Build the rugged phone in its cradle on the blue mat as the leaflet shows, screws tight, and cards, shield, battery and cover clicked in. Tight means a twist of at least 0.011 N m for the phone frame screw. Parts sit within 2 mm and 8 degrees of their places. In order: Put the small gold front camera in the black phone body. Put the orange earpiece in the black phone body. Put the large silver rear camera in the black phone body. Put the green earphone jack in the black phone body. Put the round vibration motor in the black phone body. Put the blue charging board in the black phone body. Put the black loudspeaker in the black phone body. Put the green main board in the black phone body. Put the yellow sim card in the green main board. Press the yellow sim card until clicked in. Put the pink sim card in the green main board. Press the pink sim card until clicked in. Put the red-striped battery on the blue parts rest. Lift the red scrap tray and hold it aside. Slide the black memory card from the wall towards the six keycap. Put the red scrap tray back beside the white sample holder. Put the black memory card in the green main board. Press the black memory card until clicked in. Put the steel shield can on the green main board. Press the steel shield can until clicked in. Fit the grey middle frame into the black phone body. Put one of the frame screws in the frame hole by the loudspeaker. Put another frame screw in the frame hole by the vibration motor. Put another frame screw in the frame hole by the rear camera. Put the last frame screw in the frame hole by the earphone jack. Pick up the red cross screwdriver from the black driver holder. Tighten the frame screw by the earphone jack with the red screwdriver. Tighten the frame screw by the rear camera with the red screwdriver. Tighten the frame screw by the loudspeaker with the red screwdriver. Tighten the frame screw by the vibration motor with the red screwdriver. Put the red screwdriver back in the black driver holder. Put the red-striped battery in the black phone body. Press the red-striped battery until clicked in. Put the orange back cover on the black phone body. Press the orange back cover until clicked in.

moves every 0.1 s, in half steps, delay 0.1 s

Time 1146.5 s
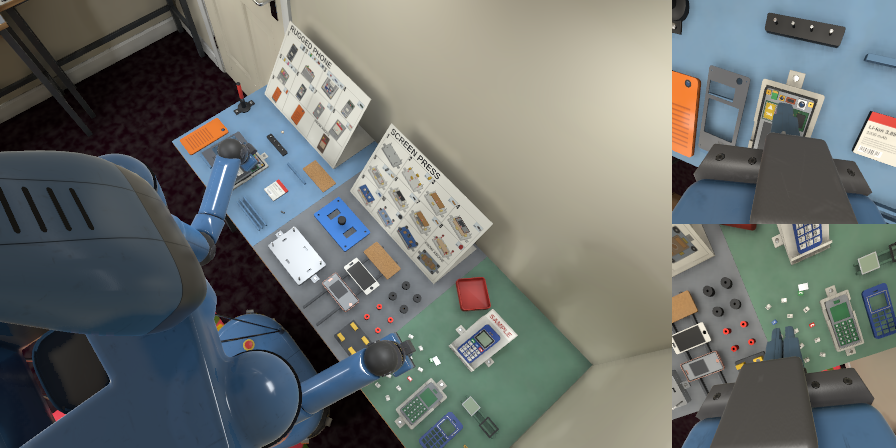C567 R548822296538590519545500411006e453799250 L428851464509590542566526430000e401798357

hold
hold
L497502498
L497508498
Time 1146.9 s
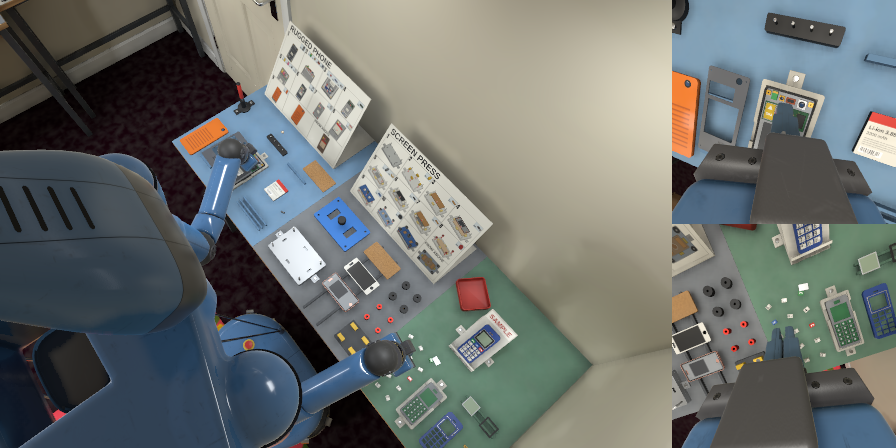C567 R548822296538591519545500411006e453799250 L428852464509590542566526430000e401798357

L497512498
L496514499
L497516498
hold
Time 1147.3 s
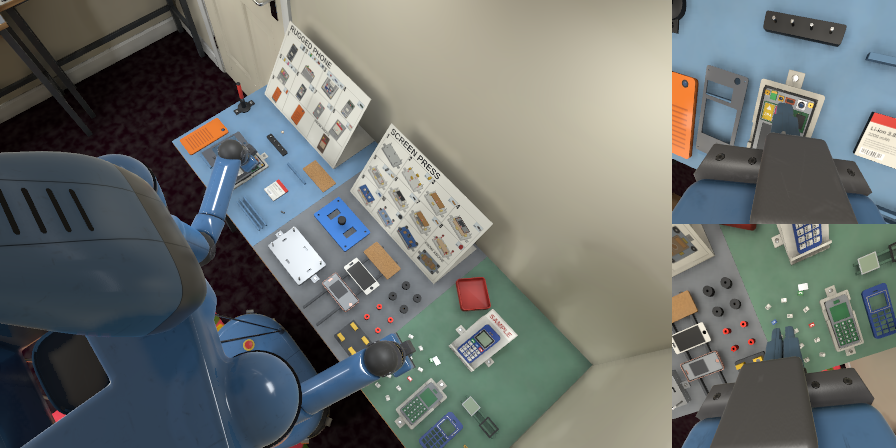C567 R548822296538590519545500411006e453799250 L428853464509590542566526430000e401798357

hold
L497498501486502503500
L496494499468504508500
L496492502449506512500
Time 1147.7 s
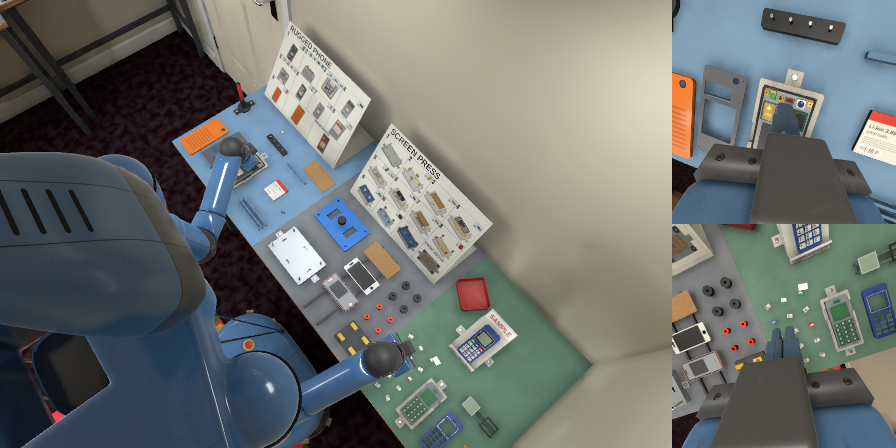C567 R548822296538590519545500411006e453799250 L428852464508593535565522427000e401798359

L497488501437506515500
L497484498453502512500
hold
L496498495497500501500
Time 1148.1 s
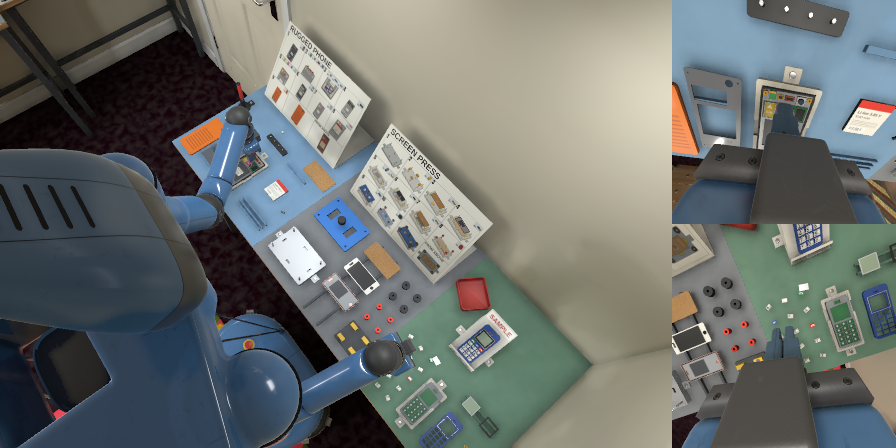C567 R548822296538591519545500411006e453799250 L428850464500600500562500422000e406790381

hold
hold
hold
hold
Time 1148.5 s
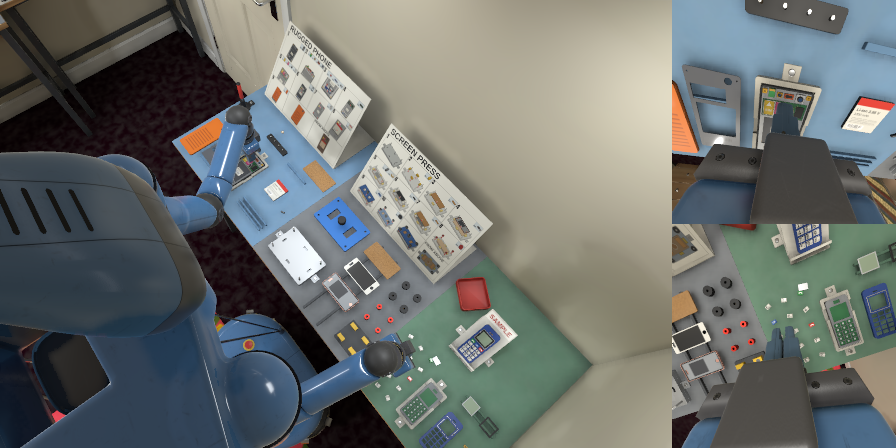C567 R548822296538590519545500411006e453799250 L428850464500600500562500421000e406789382

hold
hold
hold
hold
hold
